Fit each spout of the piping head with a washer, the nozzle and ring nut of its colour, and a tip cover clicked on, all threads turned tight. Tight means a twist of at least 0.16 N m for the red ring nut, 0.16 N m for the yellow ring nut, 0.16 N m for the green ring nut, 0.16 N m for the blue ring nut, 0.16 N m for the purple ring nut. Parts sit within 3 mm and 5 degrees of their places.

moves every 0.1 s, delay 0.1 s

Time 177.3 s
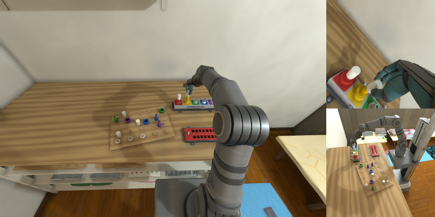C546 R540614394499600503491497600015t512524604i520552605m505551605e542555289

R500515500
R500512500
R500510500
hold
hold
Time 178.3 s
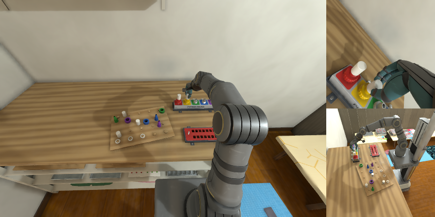C546 R539620394499600504491496599015t512524604i520552605m505551605e542555290

R500496501t500499500i500501500m500501500
R500492501498501499500t500498500i500502500m500502500
R500488501496501499500t500498500i500503500m500502500
R500485500495501499500t500495500i499507500m500507500
R500485499t501495500i499507500m500507500
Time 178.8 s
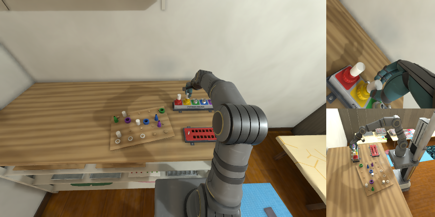C546 R539618394500600503491497600020t512521605i521554605m505553605e542555290

R500489498t501497500
Ri500502500
Rt500501500
R501499500t500505500i500497500m500497500
Rt500506500i500494500m500495500
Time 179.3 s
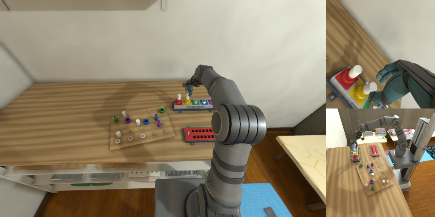C546 R539614393500600500491500600031t513517605i520561606m505560605e541555290

hold
Rt500505500i500494500m500495500
Rt500504500i500494500m500495500
Rt500504500i500494500m500495500
Rt500504500i500494500m500495500
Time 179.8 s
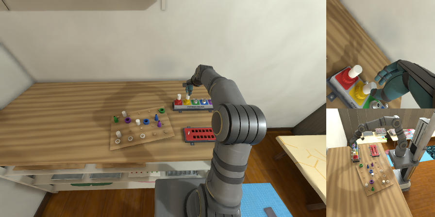C546 R539614393500600500491500600016t513525605i520553606m505554605e541555290

Rt500505500i500495500m500495500
Rt500505500m500496500
Rt500502499i500498499m500499499
Rt501508497i499496498m500496498
R500503500t500501500i500500499m500499500
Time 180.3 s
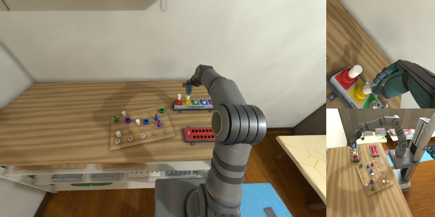C546 R539614393500600500491500600004t513530604i520546606m505547605e541555290

R500506500i500501501
R500509500
R501510500
R501511500
R501514500i500501500
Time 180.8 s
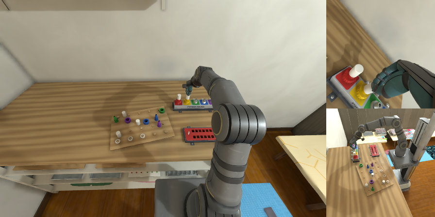C546 R539616393500600500491500600002t513532604i520546606m505546605e541556290

R501515500
hold
Rt500501500
Ri501503501m500501501
Rt500502500
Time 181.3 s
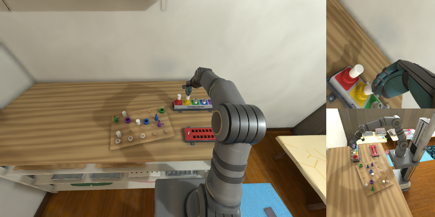C546 R539616394500600502491498600002t513531605i520545605m505546605e541556291

hold
R501512499t500499500i501507501m501505501
R501507500t500499499i501508501m501506501
R501501500
R501495500t500495499i501510501m500508501
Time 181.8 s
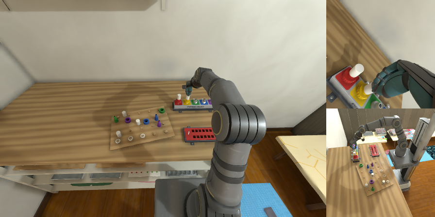C546 R539616394500600501491499600003t513532604i520547604m505547604e541556291

R501490500t500494500i500509501m500507501
R498486498t500490501i500514501m500513501
R494484494t500489501m500511500
R484489485i500505500m500506500
R473495476500501500500i500500499
